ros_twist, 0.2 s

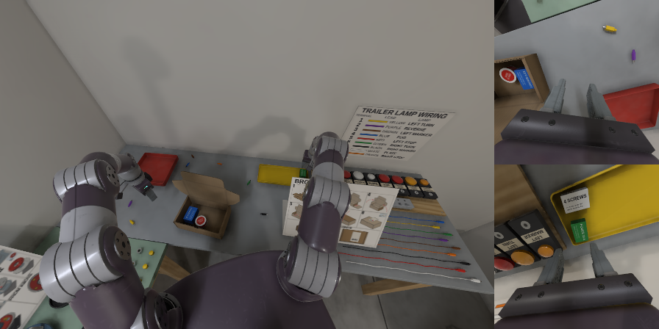R 533 -545 101, 22 -14 -96, 56 83 0, 50. L 545 277 162, 1 0 -100, 77 64 0, 42. Base. Camera 18 -24 856, 62 -19 -76, -29 -96 0

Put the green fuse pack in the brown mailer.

right_twist: {linear: {x: 0.018, y: 0.018, z: -0.096}, angular: {x: 0.08, y: 0.12, z: 0.04}}
right_gripper: {position: 0.047}
left_twist: {linear: {x: 0.000, y: 0.000, z: 0.000}, angular: {x: 0.00, y: 0.00, z: 0.00}}
left_gripper: {position: 0.042}
cmd_vel: {linear: {x: 0.000, y: 0.000}, angular: {z: 0.00}}
